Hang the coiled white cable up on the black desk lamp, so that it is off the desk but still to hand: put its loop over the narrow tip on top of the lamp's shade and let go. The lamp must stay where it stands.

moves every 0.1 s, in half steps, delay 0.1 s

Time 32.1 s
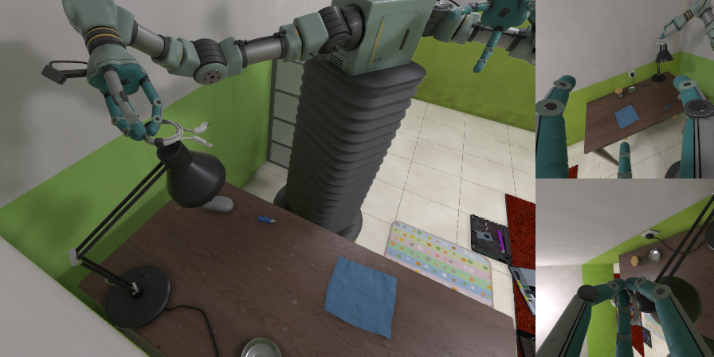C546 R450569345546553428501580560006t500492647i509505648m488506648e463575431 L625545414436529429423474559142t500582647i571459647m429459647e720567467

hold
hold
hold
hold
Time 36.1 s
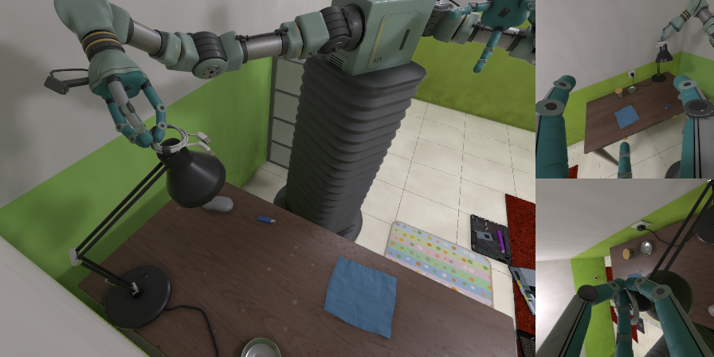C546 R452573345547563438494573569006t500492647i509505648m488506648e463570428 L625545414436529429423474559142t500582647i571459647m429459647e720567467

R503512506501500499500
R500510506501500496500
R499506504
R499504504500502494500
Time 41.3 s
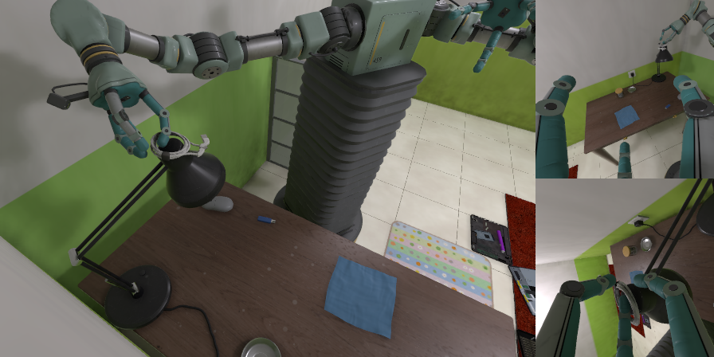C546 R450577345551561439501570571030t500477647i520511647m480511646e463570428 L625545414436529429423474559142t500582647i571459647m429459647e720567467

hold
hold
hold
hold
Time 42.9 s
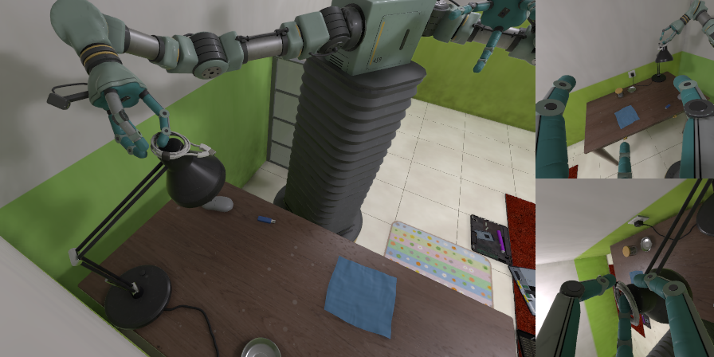C546 R450577345551561439501570571030t500477647i520511647m480511646e463570428 L625545414436529429423474559142t500582647i571459647m429459647e720567467

hold
hold
hold
hold
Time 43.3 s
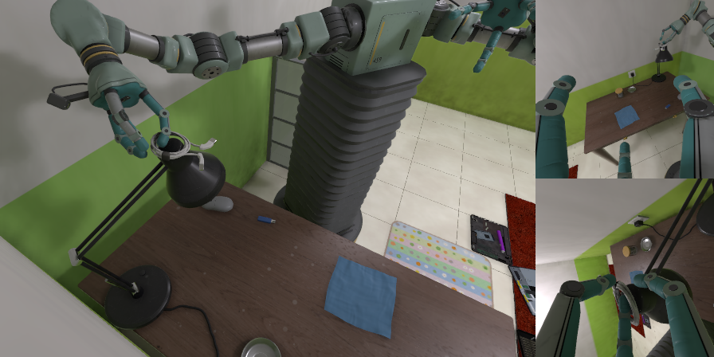C546 R450577345551561439501570571030t500477647i520511647m480511646e463570428 L625545414436529429423474559142t500582647i571459647m429459647e720567467

hold
hold
hold
hold
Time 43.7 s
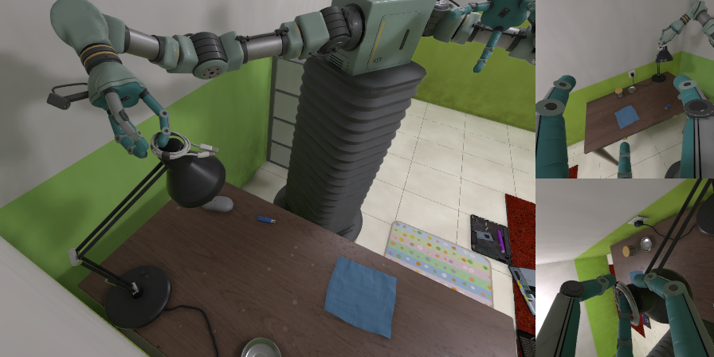C546 R450577345551561439501570571030t500477647i520511647m480511646e463570428 L625545414436529429423474559142t500582647i571459647m429459647e720567467

hold
hold
hold
hold
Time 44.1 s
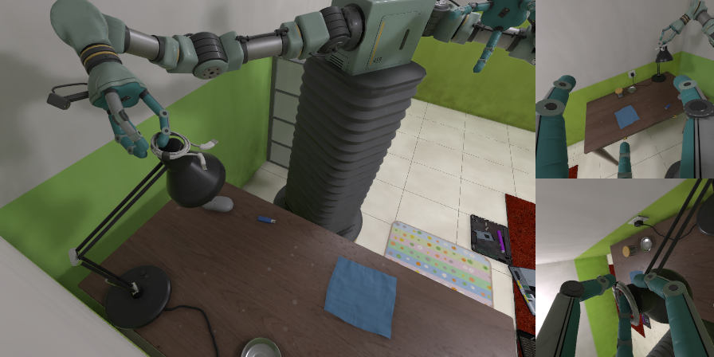C546 R450577345551561439501570571030t500477647i520511647m480511646e463570428 L625545414436529429423474559142t500582647i571459647m429459647e720567467

R501490504497498506500t500497500i502501500m498502500
R503482503496498513500t500489500i510506500m490506500
R504476504494498517500t500485500i514508500m486508501
R504474504494500520500t500488500
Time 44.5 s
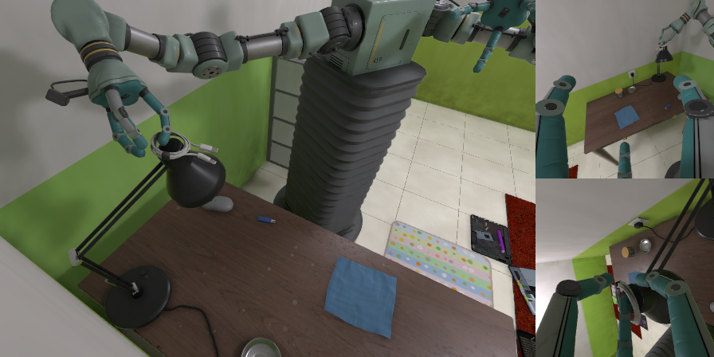C546 R450576345549562439497571570042t500470647i525514647m475514646e463570428 L625545414436529429423474559142t500582647i571459647m429459647e720567467

R506474506494500520500
R508476506494498520500
R514480506494498520500
R518482504494498520500
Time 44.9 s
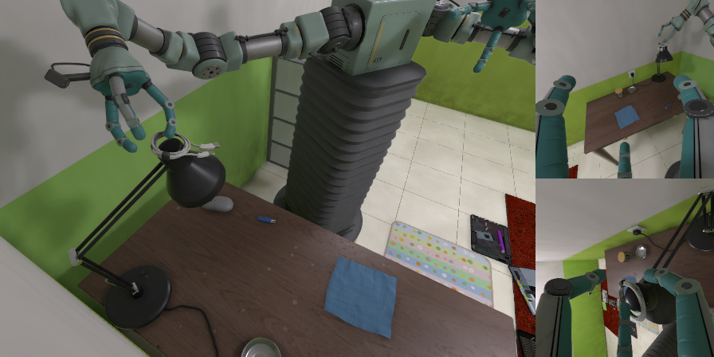C546 R451572345541566437487573568062t500461647i534519647m467519647e463571429 L625545414436529429423474559142t500582647i571459647m429459647e720567467

R521484504494498520500
R523486506496498518500
R523488506496498518500
R524488507494498520500
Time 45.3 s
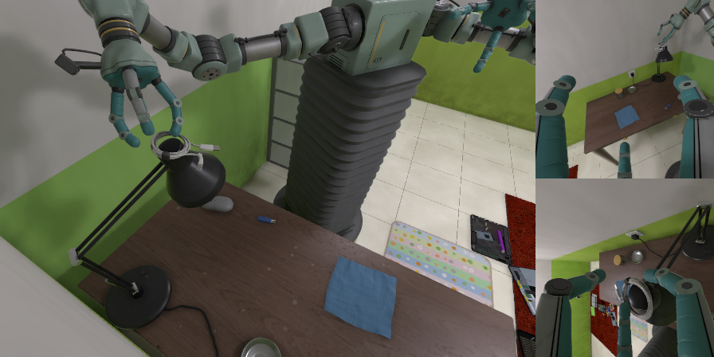C546 R454570345534568435478573565062t500461647i534520647m466519647e462573431 L625545414436529429423474559142t500582647i571459647m429459647e720567467

R524492507493498518500
R525496511493498518500
R524502510494498514500
R521504510494498511500
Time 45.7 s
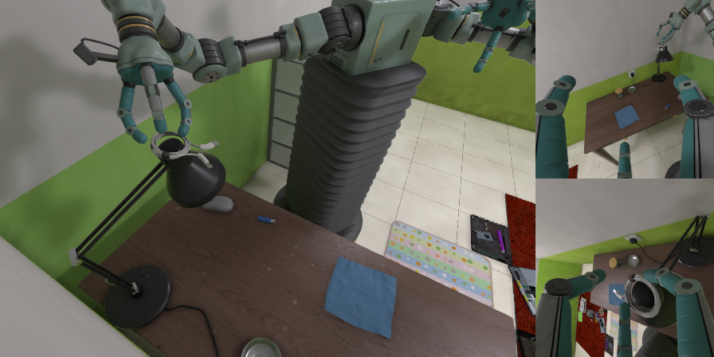C546 R459570346526569433468572562062t500461647i534520647m466519647e462576433 L625545414436529429423474559142t500582647i571459647m429459647e720566467

R513508507
R506506506500500500500
R499504504503500494500
R494502503504500490500
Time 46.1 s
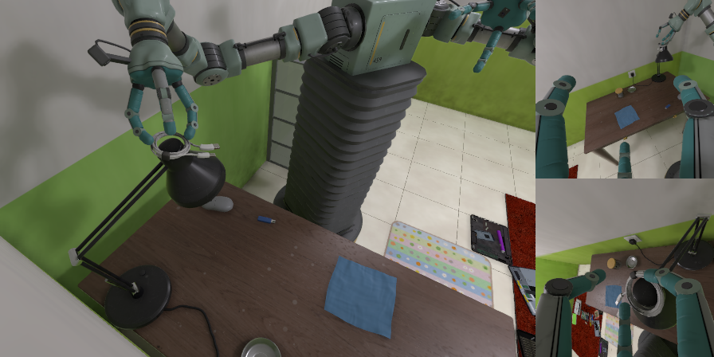C546 R460571346524569432466572561062t500461647i534520647m466519647e462579435 L625545414436529429423474559142t500582647i571459647m429459647e720566467

R494500500504500487500
R494498500504502487500
R494496500506502489500
R496496501506502489500
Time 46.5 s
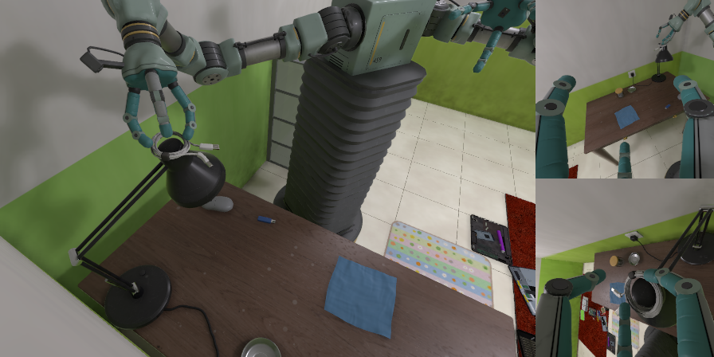C546 R459572346529569434472572563062t500461647i534519647m466519647e462578434 L625545414436529429423474559142t500582647i571459647m429459647e720566467

R494496500507500487500
R493498501506500486500
R493498501504500487500
R493500501504502487500
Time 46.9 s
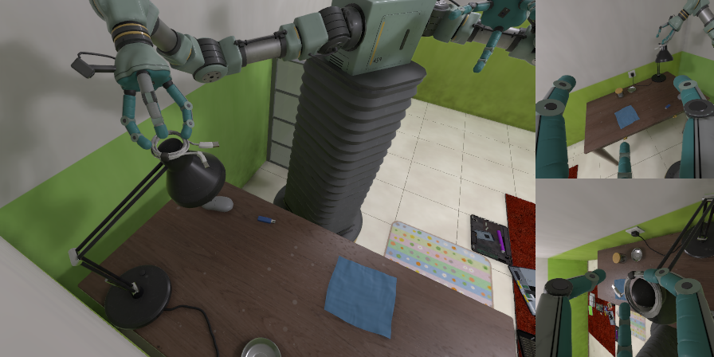C546 R458572346534569437478572566062t500461647i534519647m466519647e462575433 L625545414436529429423474559142t500582647i571459647m429459647e720566467

R494500500504502487500
R493500501506502489500
R493500501506502489500
R493500501504502490500
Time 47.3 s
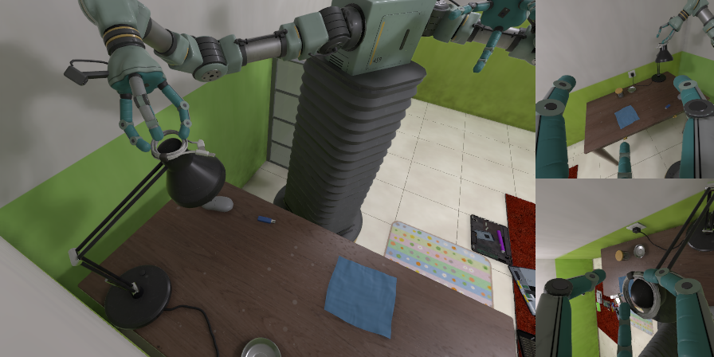C546 R457573345539569439484571569062t500461647i534519647m466519647e463574431 L625545414436529429423474559142t500582647i571459647m429459647e720566467

R496498501503500492500
R500498503
hold
hold
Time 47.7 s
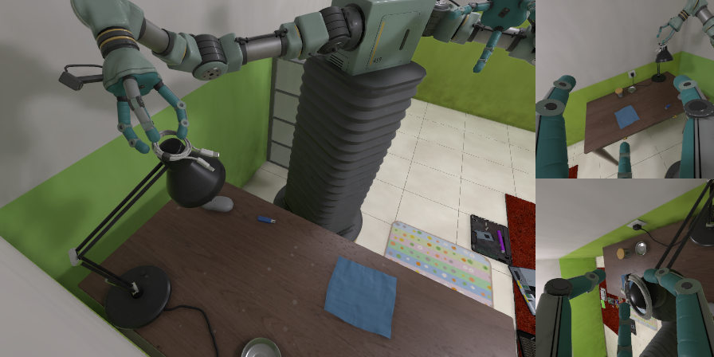C546 R456573345542568440487570570062t500461647i534519647m466519647e463572430 L625545414436529429423474559142t500582647i571459647m429459647e720567467

hold
hold
hold
hold
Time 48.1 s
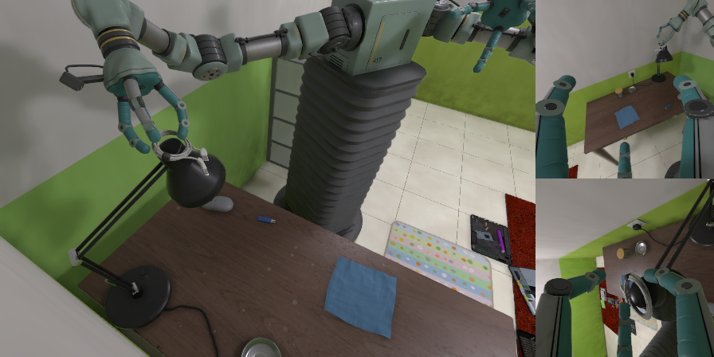C546 R456573345542568440487570570062t500461647i534519647m466519647e463572430 L625545414436529429423474559142t500582647i571459647m429459647e720567467

hold
R499488504499502504500t500504500i497499500m504498500
R496480504497504508500t500505500i496498500
R499476507497506511500t500501500i499500500m502499500
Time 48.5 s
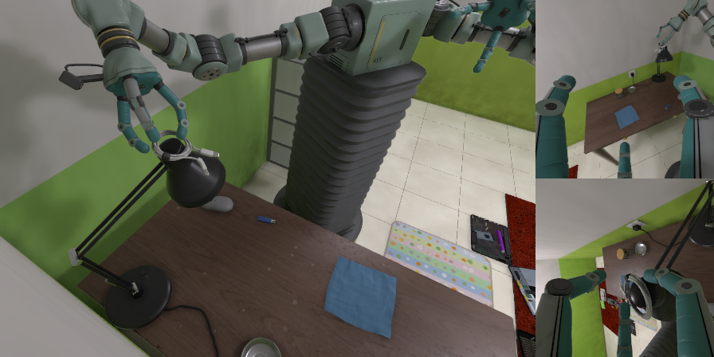C546 R456573345541568439487570570059t500463647i533519647m468519647e463572430 L625545414436529429423474559142t500582647i571459647m429459647e720567467

R507476510499506513500t500504499i494497499m506496498
R518478513499506513500t500501500i498499500m501499500
R528480514499506513500t500504499i496498499m504498499
R531488514499506510500t500500501i501500500m499501500
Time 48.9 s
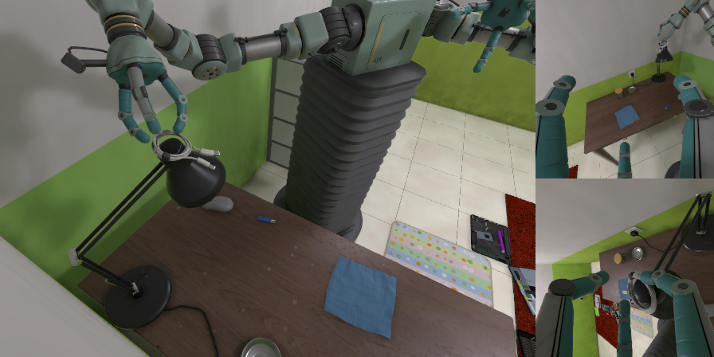C546 R457569346533570437484570570051t500466646i529517646m472516646e462572431 L625545414436529429423474559142t500582647i571459647m429459647e720567467

R528496511t500499500m499501500
R520504509i501500501
R511506506500500500500
R499508501
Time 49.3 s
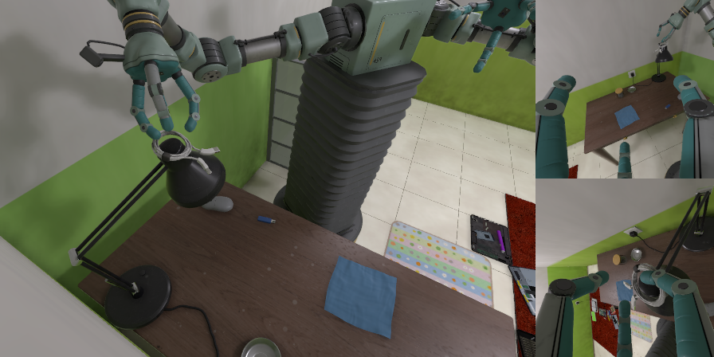C546 R462569347529571436483570570052t500466646i529517646m471517646e462575433 L625545414436529429423474559142t500582647i571459647m429459647e720566467

R490508501500500497500
R487508501500498494500
R490504501501496493500
R493502501501496493500
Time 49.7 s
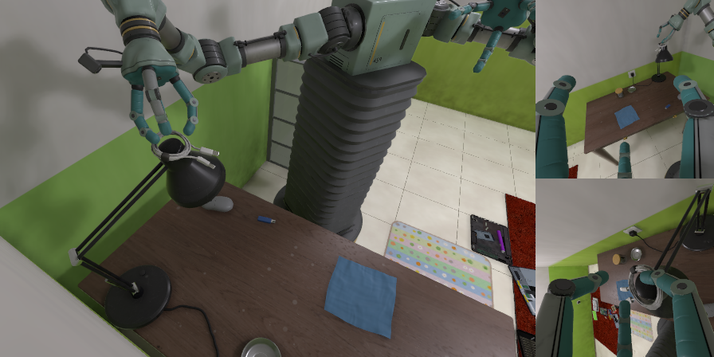C546 R460571347531571436484570570052t500466646i529517647m471517646e462576433 L625545414436529429423474559142t500582647i571459647m429459647e720566467

R496500501500496494500
R496500501500496494500
R496500501500494494500
R497500503500494492500
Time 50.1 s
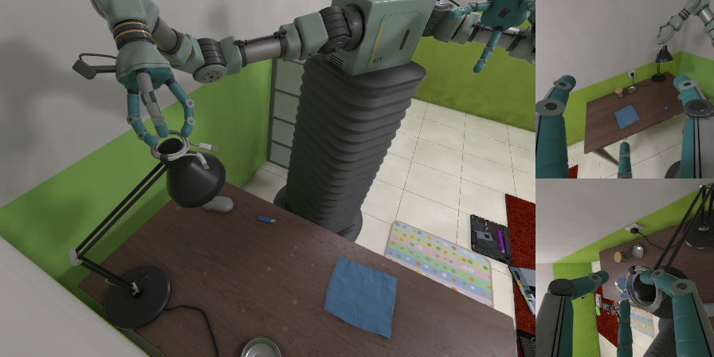C546 R459572347535570438485570570052t500466646i529516647m471517646e462575433 L625545414436529429423474559142t500582647i571459647m429459647e720566467

R497500503500494492500i501501499
R497498503
R497498503500496494500i501501500
R497498503500494494500
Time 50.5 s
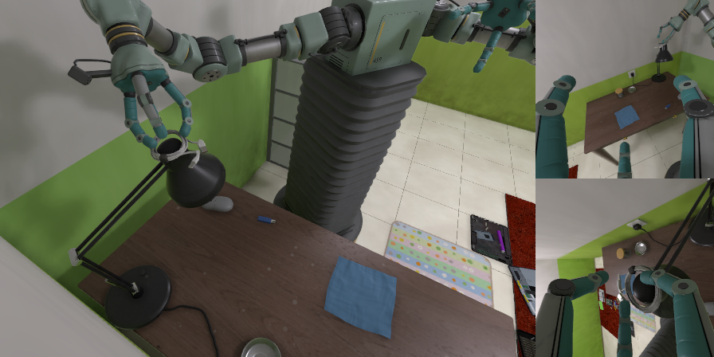C546 R459572346540568439486570570052t500466646i529517646m471517646e462574432 L625545414436529429423474559142t500582647i571459647m429459647e720567467

R497500503501494493500
R499500501500494494500
R499500501500496494500
hold
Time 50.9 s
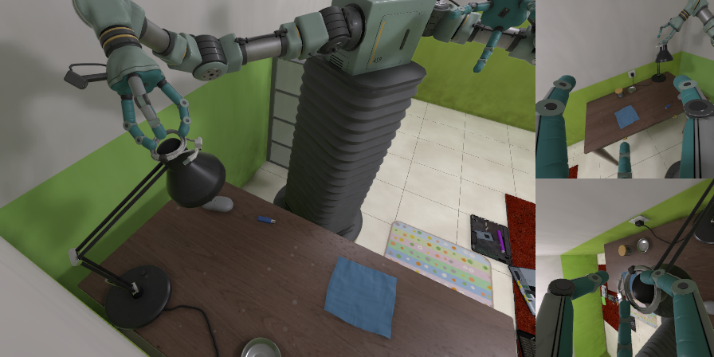C546 R458573346545567441486571569052t500466646i529516646m471517646e463573431 L625545414436529429423474559142t500582647i571459647m429459647e720567467

Ri501502500
Ri501502501
Ri501503501
hold
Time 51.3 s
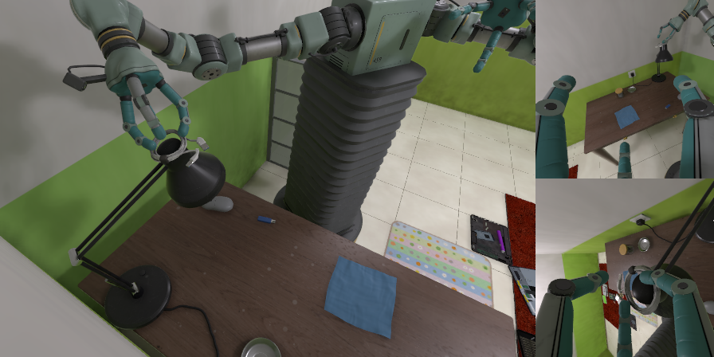C546 R458573346546566441487571569051t500466646i529516646m471517646e463572430 L625545414436529429423474559142t500582647i571459647m429459647e720567467

hold
hold
R500498503i501503501
hold
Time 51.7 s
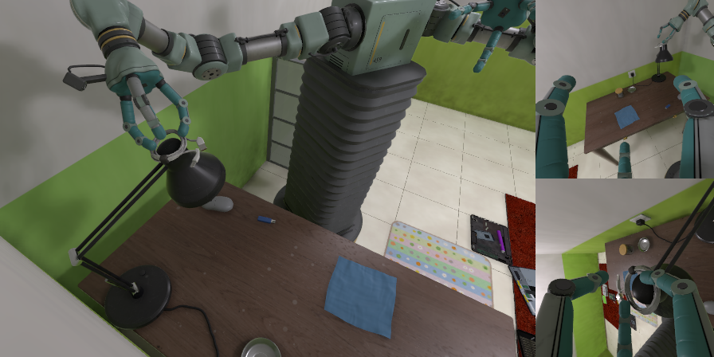C546 R458573346546566441486571569051t500466646i529516646m471517646e463572430 L625545414436529429423474559142t500582647i571459647m429459647e720567467

hold
hold
R501498504501502499500i502504501
R504496504503506500500
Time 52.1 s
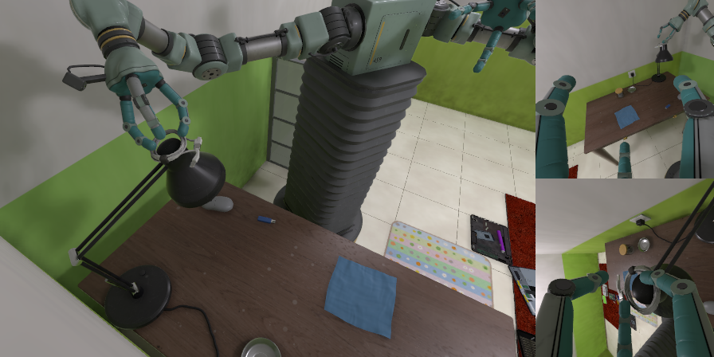C546 R458573346546566441486571569051t500466646i529516646m471517646e463572430 L625545414436529429423474559142t500582647i571459647m429459647e720567467

R504496504503508500500
R504496504501508501500
R503496506501506501500
R503496506501506501500
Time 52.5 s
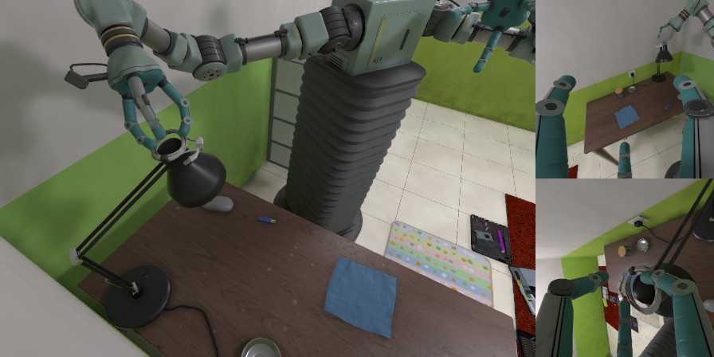C546 R458573346543567440489570571052t500466646i529517647m471517646e463573431 L625545414436529429423474559142t500582647i571459647m429459647e720567467

R503496506503508500500
R503496506503508500500
R503496506503508500500
R503496506503508500500
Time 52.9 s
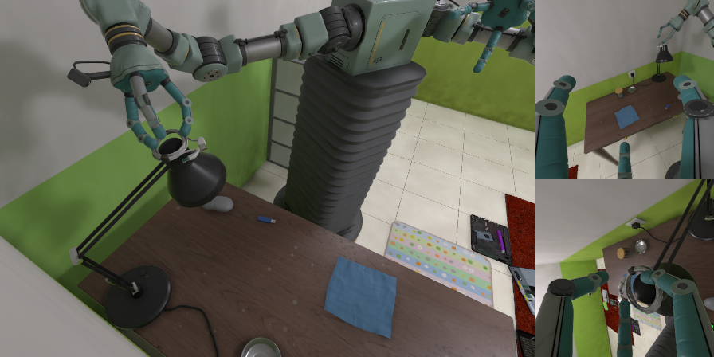C546 R459572347540569439492568572052t500466646i530517647m471517646e462574431 L625545414436529429423474559142t500582647i571459647m429459647e720566467

R504498504503508500500
R504498504503506500500
R504498504503506500500i501502500
R503496506503506500500
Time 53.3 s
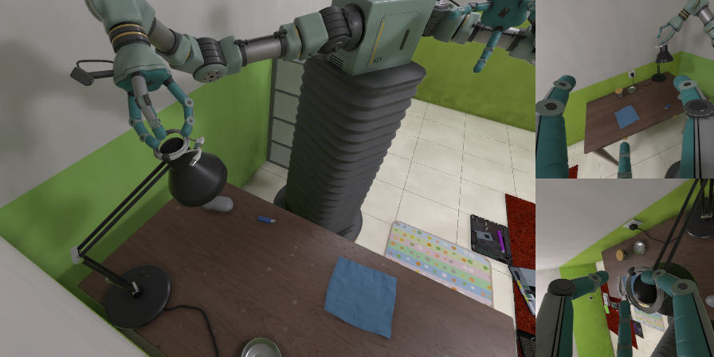C546 R459573347537570439495567574052t500466646i530518647m471517646e462575432 L625545414436529429423474559142t500582647i571459647m429459647e720566467

R503498506501508499500
R500498506501508499500
R499498504501508499500
R496498504503506497500i500502500
